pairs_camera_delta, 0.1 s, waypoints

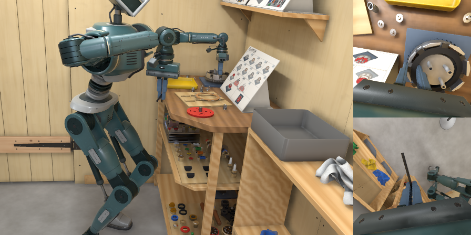R -53 -78 1228, -7 93 35, -98 -13 13, 4. L 266 -275 2113, -6 98 20, -4 -21 98, 23. Base. Camera 1388, 7 -93 -35

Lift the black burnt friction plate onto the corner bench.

R: position x=+0 y=+0 z=+0 grip=-3 | L: position x=+0 y=-1 z=-3 rotation rx=+1.2 ry=-0.3 rz=+0.0 grip=-22 | base forward=+0 left=+0 turn_left=+0.0
